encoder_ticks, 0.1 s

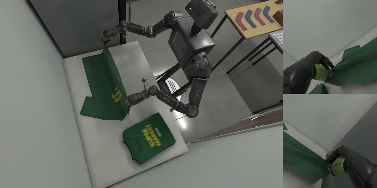R joints 15 27 9 103 30 -58 -2, 575 -370 172, 44 0 -90, 90 0 44, 2, tips 16 41 123, 21 58 126, 5 57 127, -12 49 122, -27 51 109. L joints 41 50 -53 112 8 -60 63, 573 221 176, 44 0 -90, -90 0 -44, 1, tips 16 -39 124, 23 -55 126, 2 -55 126, -13 -48 122, -28 -49 110. Torso joints 475. Base. Camera 698 572 1261, -21 -33 -92, -93 36 8
2222,2358,2148,3219,2386,1393,2028,2,16,41,123,21,58,126,5,57,127,-12,49,122,-27,51,109,2517,2613,1445,3327,2141,1365,2761,1,16,-39,124,23,-55,126,2,-55,126,-13,-48,122,-28,-49,110,475,0,0,2048

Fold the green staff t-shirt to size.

2162,2351,2168,3246,2392,1430,2020,0,20,77,103,20,36,116,5,42,119,-12,50,122,-27,52,109,2477,2632,1430,3354,2082,1376,2809,0,20,-79,102,19,-33,115,5,-41,119,-13,-47,121,-28,-49,110,475,0,0,2048
